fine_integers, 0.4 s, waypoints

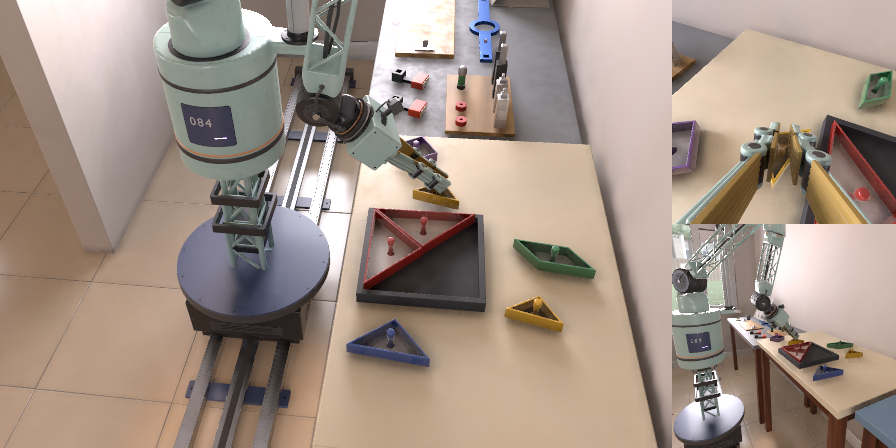R 285 562 72, -18 70 -69, 97 26 0, 14. Camera 1414 556 1015, -71 -14 -69, -16 99 -4
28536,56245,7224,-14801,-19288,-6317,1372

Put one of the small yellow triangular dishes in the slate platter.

32810,55131,12792,-14357,-19619,-6054,20
